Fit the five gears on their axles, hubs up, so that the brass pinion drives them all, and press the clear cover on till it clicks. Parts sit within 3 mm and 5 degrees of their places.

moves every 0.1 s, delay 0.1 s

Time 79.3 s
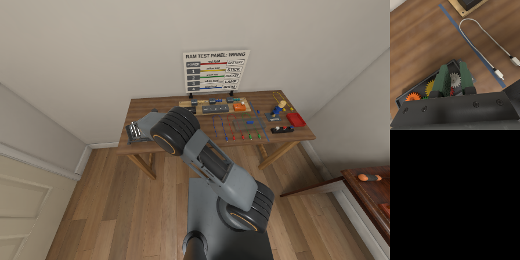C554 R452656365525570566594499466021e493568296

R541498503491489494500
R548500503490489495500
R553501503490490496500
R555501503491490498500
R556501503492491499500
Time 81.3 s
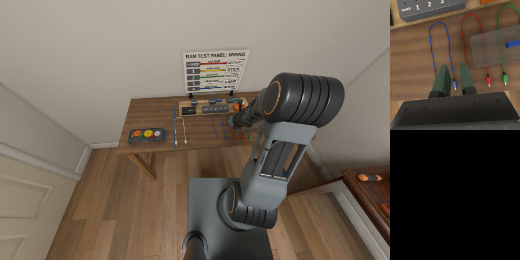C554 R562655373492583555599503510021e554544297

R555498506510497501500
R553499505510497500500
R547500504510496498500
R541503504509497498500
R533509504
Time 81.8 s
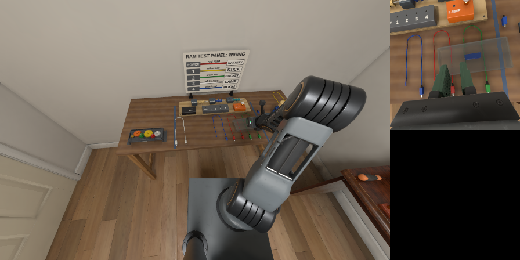C554 R589655376488573568599501517021e569548300

R525512503501502500500
R516512501
R508509500500502500500
R503504500
hold
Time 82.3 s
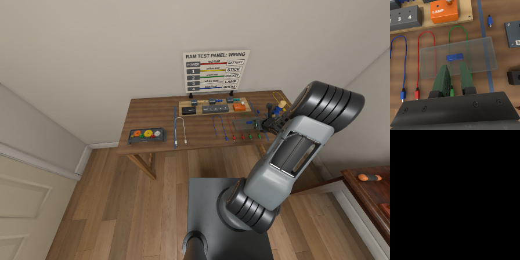C554 R599660377489571570599500515021e577554303

hold
R500500500
R500501501500500500540
R500501502500500500540
R499502503500500500540
R499504504500500500540
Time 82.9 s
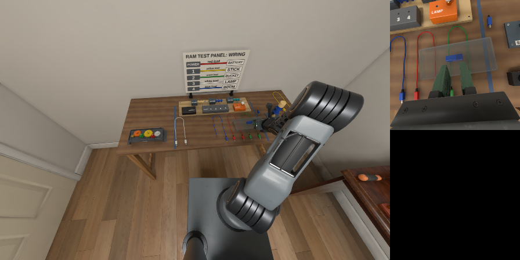C554 R599660377489571570599500515024e577554304

R498505505500500500533
R498507507
R498508509
R498509511
R497510512
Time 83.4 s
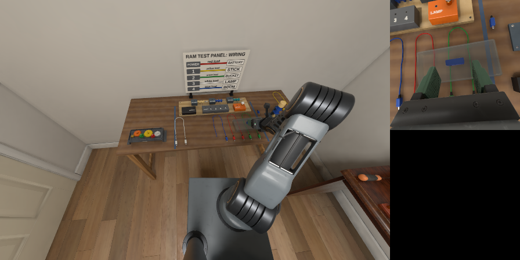C554 R598664381489571570599500515062e578556307

R497511514
R497513514
R497511513
R498509511
R498507508
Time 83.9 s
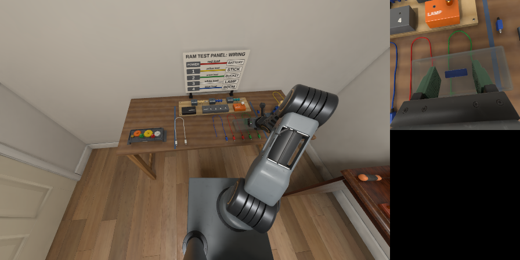C554 R596670388489571570599500515062e578562313

R499504505
hold
R500500501
hold
R500500500
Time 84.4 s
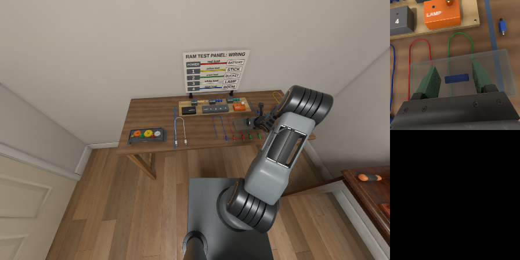C554 R596672390489571570599500515062e578564315

R500500500500501500460
R500500500500501500460
R500500500500500500460
R500499499500499500460
R500499500500500500460
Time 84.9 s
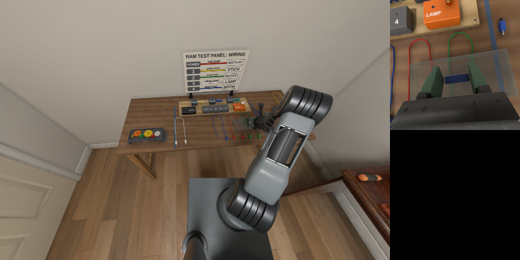C554 R596672390490571570599500515045e578564315

R500500500500500500490
R500497500500500500490
R500490500500500500490
R500479500
R499465499
